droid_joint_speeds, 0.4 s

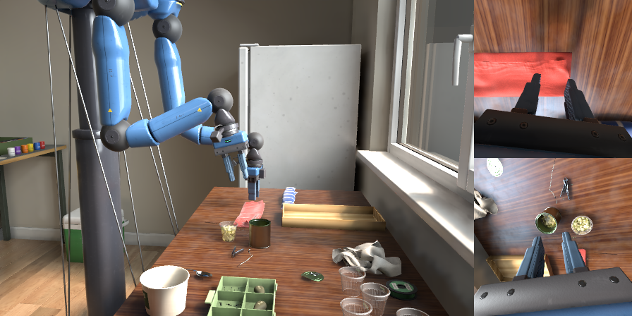R joints -8 -7 122 -2 -101 -83, 427 -174 969, 24 0 -97, -97 0 -24, 31. L joints 5 -1 85 0 -84 -14, 417 247 793, 0 1 -100, 15 99 0, 39. Torso joints 787. Base. Camera 619 -1282 1215, -17 97 -17, 98 17 0

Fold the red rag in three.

[0.21, 0.04, 0.05, 0.05, -0.06, -0.20, 0.67, 0.00, 0.05, -0.20, 0.00, 0.15, 0.34, 0.58, 0.000, 0.000, 0.000, 0.000]
